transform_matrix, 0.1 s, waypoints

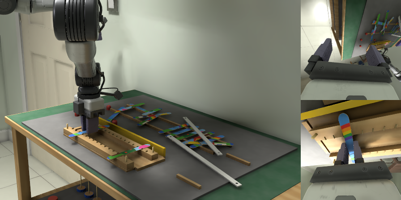R 54 -190 43, 0 0 -100, 28 -96 0, 17. L 223 330 235, 10 -38 -92, 22 -89 40, 94. Base. Camera -268 -1322 492, 41 87 -29, 91 -42 1
right matrix: 0.961 0.276 0.000 0.054 0.276 -0.961 0.001 -0.190 0.000 -0.001 -1.000 0.043; gripper: 0.017
left matrix: 0.970 0.222 0.103 0.223 0.244 -0.890 -0.384 0.330 0.007 0.398 -0.917 0.235; gripper: 0.094
base: 0.000 0.000 0.000

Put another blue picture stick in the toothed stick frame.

right matrix: 0.964 0.265 0.002 0.054 0.265 -0.964 0.002 -0.190 0.002 -0.002 -1.000 0.044; gripper: 0.023
left matrix: 0.970 0.219 0.101 0.223 0.241 -0.893 -0.379 0.330 0.007 0.392 -0.920 0.235
